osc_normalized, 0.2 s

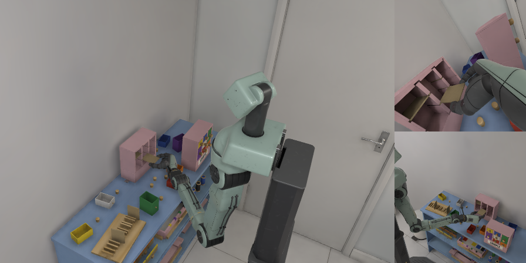R 586 -423 118, 94 -9 -32, -8 -100 4, 36, tips 19 18 149, 19 94 150, 8 54 76, -14 52 68. Base. Camera -113 918 1375, 27 -77 -57, -92 -38 8

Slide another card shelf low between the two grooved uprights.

[0.040, -0.002, 0.002, 0.000, 0.000, 0.000, 0.63, 0.000, 0.000, 0.000, 0.000, 0.000, 0.000, 0.000, 0.000, 0.000, 0.000, 0.000, 0.000, 0.000, 0.000, 0.000]
